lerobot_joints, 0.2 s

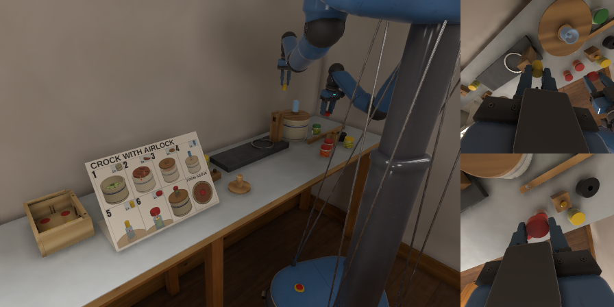R joints -6 19 97 0 -110 -4, 555 -165 987, 10 1 -99, 17 -99 0, 43. L joints -17 60 47 0 -108 -5, 699 26 1121, -1 0 -100, -37 -93 0, 22. Torso joints 770. Base. Camera -767 738 1487, 86 -24 -45, -26 -97 1
{"right_j1.pos": -6.1, "right_j2.pos": 18.9, "right_j3.pos": 97.3, "right_j4.pos": 0.1, "right_j5.pos": -110.3, "right_j6.pos": -3.7, "right_grip.pos": 45, "left_j1.pos": -17.0, "left_j2.pos": 60.4, "left_j3.pos": 46.8, "left_j4.pos": -0.1, "left_j5.pos": -107.6, "left_j6.pos": -4.5, "left_grip.pos": 24, "t1.pos": 769.6, "forward.pos": 0.0, "left.pos": 0.0, "turn_left.pos": 0.0}

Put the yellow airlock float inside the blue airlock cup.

{"right_j1.pos": -6.3, "right_j2.pos": 18.8, "right_j3.pos": 97.5, "right_j4.pos": 0.0, "right_j5.pos": -110.4, "right_j6.pos": -3.6, "right_grip.pos": 32, "left_j1.pos": -16.9, "left_j2.pos": 60.1, "left_j3.pos": 47.5, "left_j4.pos": -0.1, "left_j5.pos": -107.8, "left_j6.pos": -4.6, "left_grip.pos": 19, "t1.pos": 769.6, "forward.pos": 21.7, "left.pos": -21.9, "turn_left.pos": 0.3}
